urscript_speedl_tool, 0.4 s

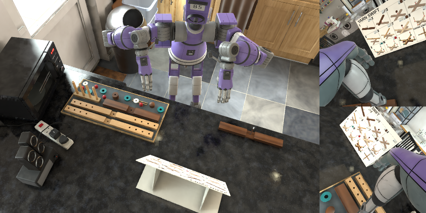R -55 1042 882, 0 100 0, 18 0 -98, 96, tips 15 -12 123, 21 106 124, 4 106 125, -13 107 122. L 301 1031 786, 0 100 0, 5 0 100, 74, tips 15 -2 124, 21 -90 126, 4 -91 125, -12 -92 122. Base. Camera 1345, 1 82 57, 100 -1 0

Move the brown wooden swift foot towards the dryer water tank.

speedl(in_tool([0.000, 0.000, 0.000, 0.00, 0.00, 0.00]), a=5) # right
rq_move(0) # right
set_thumb([0.000, 0.000, 0.000]) # right
set_index([0.000, 0.000, 0.000]) # right
set_middle([0.000, 0.000, 0.000]) # right
set_ring([0.000, 0.000, 0.000]) # right
speedl(in_tool([-0.163, -0.038, 0.160, -0.01, 0.01, 0.19]), a=5) # left
rq_move(101) # left
set_thumb([0.001, -0.025, -0.001]) # left
set_index([0.000, 0.013, -0.001]) # left
set_middle([0.000, 0.007, -0.001]) # left
set_ring([0.000, 0.005, 0.000]) # left
set_base([0.000, 0.000, 0.000])
